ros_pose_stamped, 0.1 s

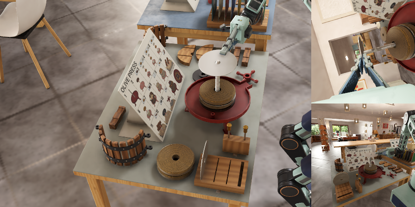R 467 -13 285, 27 96 -7, -2 -6 -100, 2. Base. Camera 307 1280 1274, 25 -68 -69, -96 -26 -9
pose: {position: {x: 0.4668, y: -0.0131, z: 0.2854}, orientation: {x: -0.723, y: 0.100, z: -0.092, w: 0.677}}
gripper: {position: 0.0022}
base: {forward: 0.0000, left: 0.0000, turn_left: 0.000}

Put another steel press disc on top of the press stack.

pose: {position: {x: 0.4668, y: -0.0131, z: 0.2703}, orientation: {x: -0.723, y: 0.100, z: -0.092, w: 0.677}}
gripper: {position: 0.0000}
base: {forward: 0.0001, left: 0.0000, turn_left: 0.000}
